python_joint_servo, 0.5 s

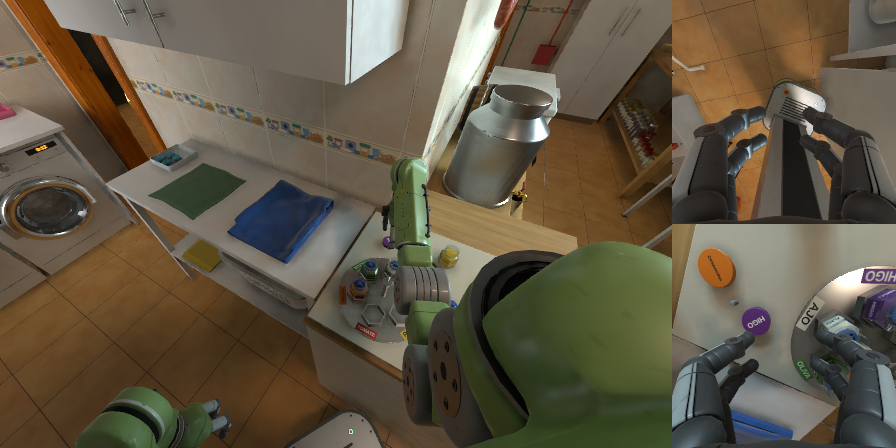R joints 31 8 58 44 124 143 -63, 500 -448 114, -1 1 -100, -91 41 1, 68, tips 18 -40 146, 18 44 146, -18 40 146, -18 -40 146. L joints -3 -65 60 119 118 150 -127, 243 188 99, 0 0 -100, 36 -93 0, 40, tips 18 28 147, 18 -28 146, -18 -28 146, -18 28 147. Torso joints 785. Base. Camera 102 -36 761, 61 -30 -74, -45 -89 0
right.servo_j([0.539, 0.142, 1.004, 0.765, 2.170, 2.488, -1.094])
right.gripper.move(0.068)
right.move_thumb(0.018, -0.040, 0.146)
right.move_index(0.018, 0.044, 0.146)
right.move_middle(-0.018, 0.040, 0.146)
right.move_ring(-0.018, -0.040, 0.146)
left.servo_j([-0.058, -1.138, 1.043, 2.081, 2.064, 2.616, -2.223])
left.gripper.move(0.040)
left.move_thumb(0.018, 0.028, 0.147)
left.move_index(0.018, -0.028, 0.146)
left.move_middle(-0.018, -0.028, 0.146)
left.move_ring(-0.018, 0.028, 0.147)
torso.move(0.785)
base.move(0.000, 0.000, 0.000)

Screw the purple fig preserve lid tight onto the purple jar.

right.servo_j([0.551, 0.398, 0.698, 0.624, 2.409, 2.132, -1.396])
right.gripper.move(0.065)
right.move_thumb(0.018, -0.041, 0.146)
right.move_index(0.018, 0.040, 0.146)
right.move_middle(-0.018, 0.041, 0.146)
right.move_ring(-0.018, -0.041, 0.146)
left.servo_j([-0.059, -1.139, 1.041, 2.084, 2.063, 2.616, -2.223])
left.move_index(0.018, -0.028, 0.147)
left.move_middle(-0.018, -0.028, 0.147)
